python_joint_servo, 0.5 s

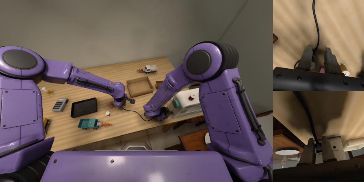R joints 125 -10 26 122 83 65 -19, 361 -211 834, 15 -62 -77, 97 23 0, 20. L joints 119 20 39 114 -61 -52 148, 415 105 846, 0 0 -100, -86 51 0, 31. Torso joints 757. Base. Head 0 55. Camera 122 0 1462, 57 0 -82, 0 -100 0
right.servo_j([2.186, -0.179, 0.451, 2.130, 1.445, 1.139, -0.336])
right.gripper.move(0.020)
left.servo_j([2.078, 0.349, 0.676, 1.989, -1.064, -0.909, 2.576])
left.gripper.move(0.031)
torso.move(0.757)
base.move(0.000, 0.000, 0.000)
head.move(0.002, 0.959)

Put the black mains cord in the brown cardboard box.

right.servo_j([2.183, -0.180, 0.450, 2.128, 1.444, 1.139, -0.335])
right.gripper.move(0.000)
left.servo_j([1.992, 0.296, 0.652, 1.937, -1.150, -0.842, 2.601])
torso.move(0.758)
base.move(0.000, 0.000, 0.001)
